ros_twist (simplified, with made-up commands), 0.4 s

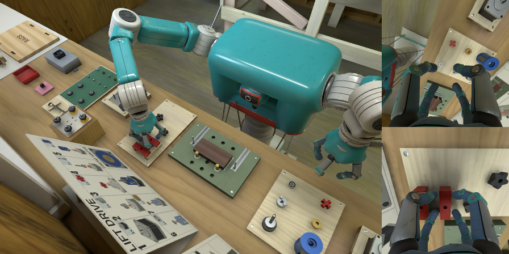R 502 -197 41, -1 -1 -100, -71 71 0, 43, tips 0 -28 123, 28 0 124, 0 28 124, -29 0 123. L 358 315 177, 0 0 -100, 34 94 0, 46, tips 0 29 123, 29 0 123, 0 -30 123, -29 0 123. Base. Camera 768 258 735, -44 -42 -79, -61 79 -7

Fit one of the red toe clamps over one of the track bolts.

right_twist: {linear: {x: -0.001, y: 0.000, z: -0.012}, angular: {x: 0.01, y: 0.00, z: -0.02}}
right_gripper: {position: 0.018}
right_thumb: {thumb_x: 0.000, thumb_y: 0.012, thumb_z: 0.000}
right_index: {index_x: -0.016, index_y: 0.000, index_z: -0.001}
right_middle: {middle_x: 0.000, middle_y: -0.017, middle_z: -0.001}
right_ring: {ring_x: 0.014, ring_y: 0.000, ring_z: 0.000}
left_twist: {linear: {x: 0.000, y: 0.000, z: 0.000}, angular: {x: 0.00, y: 0.00, z: 0.00}}
left_gripper: {position: 0.046}
left_thumb: {thumb_x: 0.000, thumb_y: 0.000, thumb_z: 0.000}
left_index: {index_x: 0.000, index_y: 0.000, index_z: 0.000}
left_middle: {middle_x: 0.000, middle_y: 0.000, middle_z: 0.000}
left_ring: {ring_x: 0.000, ring_y: 0.000, ring_z: 0.000}
cmd_vel: {linear: {x: 0.000, y: 0.000}, angular: {z: 0.000}}
